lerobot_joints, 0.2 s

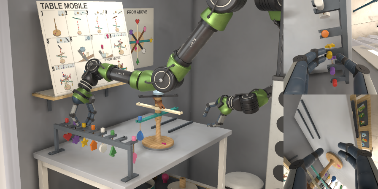R joints -67 -40 112 -88 -73 -61, 327 -140 870, 70 3 -72, -70 26 -67, 37, tips 0 -28 145, 12 27 147, -12 26 147. L joints 8 30 67 -37 -82 -113, 659 364 915, 0 0 -100, 26 96 0, 25, tips 0 22 145, 12 -21 147, -12 -20 147. Torso joints 697. Base. Camera -534 1478 1405, 60 -77 -22, -79 -62 0
{"right_j1.pos": -66.5, "right_j2.pos": -40.0, "right_j3.pos": 111.6, "right_j4.pos": -88.1, "right_j5.pos": -73.4, "right_j6.pos": -61.0, "right_grip.pos": 29, "right_thumb_x.pos": 0.0, "right_thumb_y.pos": -27.5, "right_thumb_z.pos": 145.4, "right_index_x.pos": 11.5, "right_index_y.pos": 26.7, "right_index_z.pos": 146.7, "right_middle_x.pos": -11.5, "right_middle_y.pos": 26.5, "right_middle_z.pos": 146.6, "left_j1.pos": 7.6, "left_j2.pos": 29.9, "left_j3.pos": 67.5, "left_j4.pos": -36.9, "left_j5.pos": -81.5, "left_j6.pos": -112.5, "left_grip.pos": 20, "left_thumb_x.pos": 0.0, "left_thumb_y.pos": 21.9, "left_thumb_z.pos": 145.1, "left_index_x.pos": 11.5, "left_index_y.pos": -20.9, "left_index_z.pos": 146.6, "left_middle_x.pos": -11.5, "left_middle_y.pos": -19.9, "left_middle_z.pos": 146.7, "t1.pos": 696.8, "forward.pos": 0.0, "left.pos": 0.0, "turn_left.pos": 0.0}

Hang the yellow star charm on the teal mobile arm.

{"right_j1.pos": -66.5, "right_j2.pos": -40.0, "right_j3.pos": 111.6, "right_j4.pos": -88.1, "right_j5.pos": -73.4, "right_j6.pos": -61.0, "right_grip.pos": 29, "right_thumb_x.pos": 0.0, "right_thumb_y.pos": -27.9, "right_thumb_z.pos": 145.3, "right_index_x.pos": 11.5, "right_index_y.pos": 27.4, "right_index_z.pos": 146.8, "right_middle_x.pos": -11.5, "right_middle_y.pos": 26.3, "right_middle_z.pos": 146.6, "left_j1.pos": 7.6, "left_j2.pos": 29.8, "left_j3.pos": 67.3, "left_j4.pos": -36.9, "left_j5.pos": -81.2, "left_j6.pos": -112.3, "left_grip.pos": 20, "left_thumb_x.pos": 0.0, "left_thumb_y.pos": 22.0, "left_thumb_z.pos": 145.1, "left_index_x.pos": 11.5, "left_index_y.pos": -21.5, "left_index_z.pos": 146.6, "left_middle_x.pos": -11.5, "left_middle_y.pos": -21.0, "left_middle_z.pos": 146.7, "t1.pos": 696.8, "forward.pos": 0.0, "left.pos": 0.0, "turn_left.pos": 0.0}
